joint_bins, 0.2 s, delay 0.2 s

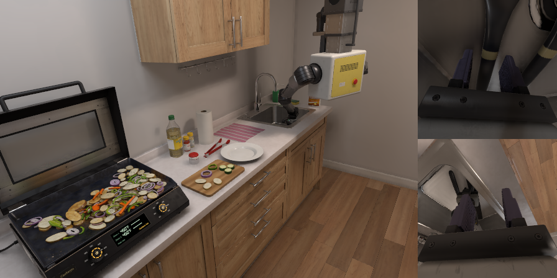R joints 64 62 -79 134 73 -90 -19, 358 -252 1076, 0 0 -100, -100 -1 0, 44. L joints 57 -13 -117 40 -102 59 -31, 481 -79 769, 1 9 -100, 99 -10 0, 44. Torso joints 565. Base. Camera -1219 1476 1674, 84 -37 -39, -43 -90 -8

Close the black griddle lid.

128 128 128 128 128 128 128 119 147 139 132 164 129 140 145 119 128 128 128 128
